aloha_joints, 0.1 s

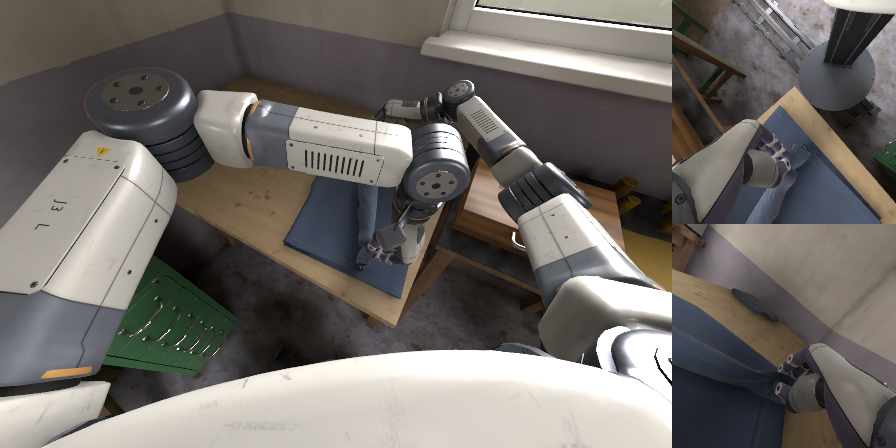R joints 67 35 -51 46 118 -64 -71, 734 -236 55, 22 41 -89, 42 78 46, 0, tips 21 48 121, 24 64 127, 4 59 125, -12 54 122, -28 55 109. L joints 99 -9 -93 99 97 -87 -24, 342 -115 70, 42 49 -76, 51 57 65, 0, tips 18 -50 120, 16 -62 126, 4 -54 124, -12 -52 122, -27 -53 110. Torso joints 547. Base. Head -9 54. Camera 123 -11 469, 58 -9 -81, -15 -99 0
[1.723, -0.161, -1.627, 1.720, 1.688, -1.522, -0.421, 0.00, 0.018, -0.050, 0.120, 0.016, -0.062, 0.126, 0.004, -0.054, 0.124, -0.012, -0.052, 0.122, -0.027, -0.053, 0.110, 1.171, 0.608, -0.886, 0.802, 2.057, -1.111, -1.240, 0.00, 0.021, 0.048, 0.121, 0.024, 0.064, 0.127, 0.004, 0.059, 0.125, -0.012, 0.054, 0.122, -0.028, 0.055, 0.109, 0.547, 0.000, 0.000, 0.000, -0.151, 0.940]

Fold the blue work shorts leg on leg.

[1.657, -0.186, -1.634, 1.709, 1.620, -1.553, -0.401, 0.00, 0.020, -0.074, 0.105, 0.020, -0.037, 0.116, 0.005, -0.046, 0.120, -0.012, -0.052, 0.122, -0.027, -0.053, 0.110, 1.160, 0.600, -0.881, 0.778, 2.065, -1.122, -1.273, 0.00, 0.020, 0.074, 0.106, 0.020, 0.039, 0.116, 0.004, 0.049, 0.121, -0.012, 0.054, 0.122, -0.028, 0.055, 0.109, 0.550, 0.000, 0.000, 0.000, -0.148, 0.940]
